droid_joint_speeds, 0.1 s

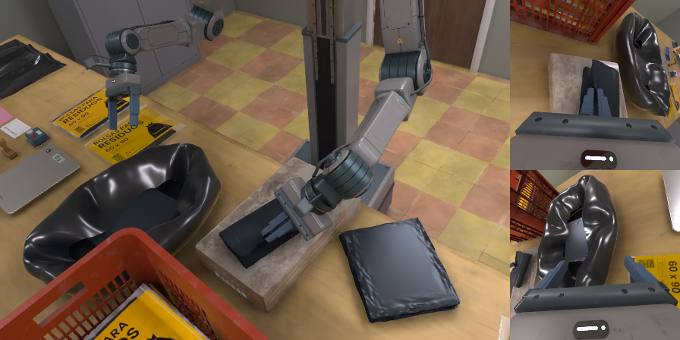R joints 2 14 109 31 -68 -166, 580 -249 168, 63 31 -71, -2 -91 -41, 110. L joints 19 16 77 -124 71 -20, 667 258 114, 44 -59 -68, -33 -80 50, 6. Torso joints 885. Camera 1070 611 806, -54 -48 -69, -56 82 -14

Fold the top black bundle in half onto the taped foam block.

[0.00, 0.00, 0.00, 0.00, 0.00, 0.00, 0.00, -0.08, -0.10, 0.15, -0.46, -0.11, -0.08, 1.00, 0.000]
